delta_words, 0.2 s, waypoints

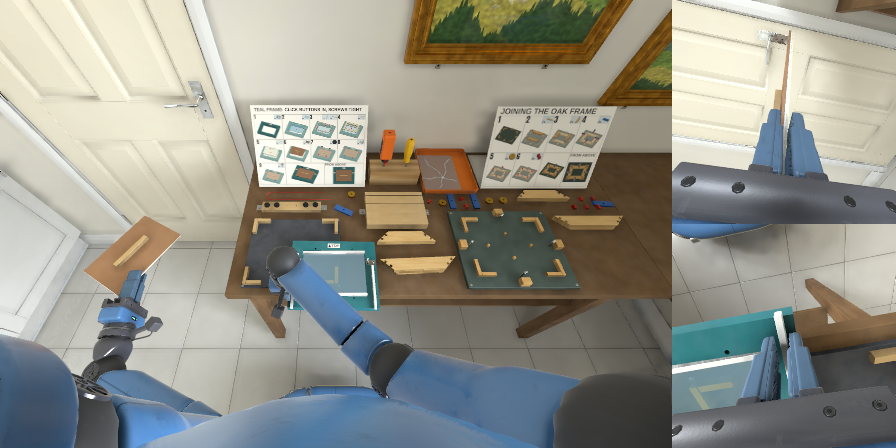R -127 812 315, -4 100 4, -100 -4 -1, 14. L -502 677 311, -9 1 100, 1 100 -1, 10. Base. Head 0 55. Camera 856, 0 82 57, 100 0 0

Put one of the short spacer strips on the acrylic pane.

R right 0 close 14 L right 0 tipaway 0 close 10 B500500500 E499500
